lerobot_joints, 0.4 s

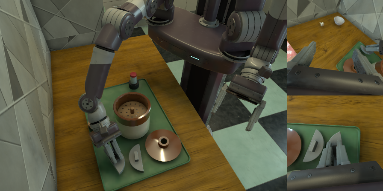R joints -13 80 -1 60 65 40 63, 599 72 65, 14 63 -76, 98 -21 1, 14. L joints 49 -15 55 136 -42 -57 -172, 346 322 273, 86 12 -50, 18 -98 7, 94. Torso joints 778. Base. Camera 798 385 779, -50 -46 -73, -67 74 0
{"right_j1.pos": -13.3, "right_j2.pos": 80.4, "right_j3.pos": -0.9, "right_j4.pos": 60.5, "right_j5.pos": 64.9, "right_j6.pos": 40.2, "right_j7.pos": 63.1, "right_grip.pos": 14, "left_j1.pos": 48.6, "left_j2.pos": -15.3, "left_j3.pos": 55.4, "left_j4.pos": 136.2, "left_j5.pos": -41.9, "left_j6.pos": -57.4, "left_j7.pos": -172.3, "left_grip.pos": 100, "t1.pos": 777.7, "forward.pos": 0.0, "left.pos": 0.0, "turn_left.pos": 0.0}

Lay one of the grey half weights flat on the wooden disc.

{"right_j1.pos": -13.9, "right_j2.pos": 61.8, "right_j3.pos": 2.4, "right_j4.pos": 77.4, "right_j5.pos": 69.3, "right_j6.pos": 35.9, "right_j7.pos": 64.2, "right_grip.pos": 0, "left_j1.pos": 48.7, "left_j2.pos": -15.3, "left_j3.pos": 55.4, "left_j4.pos": 136.3, "left_j5.pos": -42.0, "left_j6.pos": -57.4, "left_j7.pos": -172.3, "left_grip.pos": 100, "t1.pos": 777.8, "forward.pos": -0.2, "left.pos": 0.0, "turn_left.pos": 0.0}
